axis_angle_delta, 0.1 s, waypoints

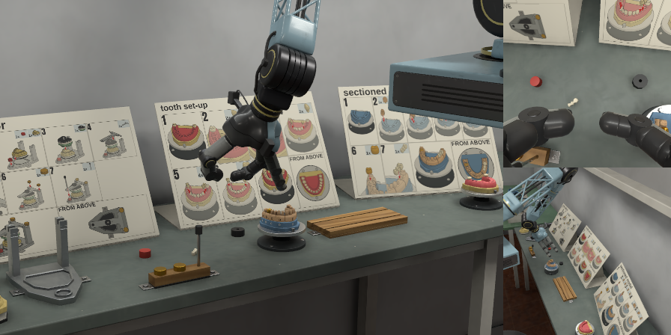R 550 247 160, 55 5 -84, -16 -97 -17, 23, tips 0 -24 158, 30 125 157, 0 22 160, -30 124 158. Camera -631 1381 600, 68 -69 -25, -71 -70 1

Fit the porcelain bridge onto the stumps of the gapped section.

position: 0.2 0.3 -0.5; rotation: 0.38 0.55 -0.74 3.3; gripper: 2.3; thumb: 0.0 0.0 0.0; index: 0.0 0.0 0.0; middle: 0.0 0.0 0.0; ring: 0.0 0.1 -0.1
